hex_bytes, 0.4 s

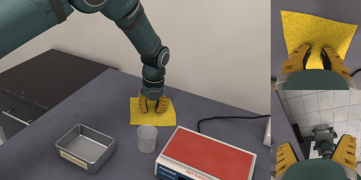R -15 275 -24, 0 100 0, -50 0 -87, 87. L 65 523 676, 0 100 0, 100 0 -1, 25. Camera 537, 1 56 83, 100 -2 0

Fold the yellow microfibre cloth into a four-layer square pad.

80080080080080080000A8028028098127EE7FFD7F
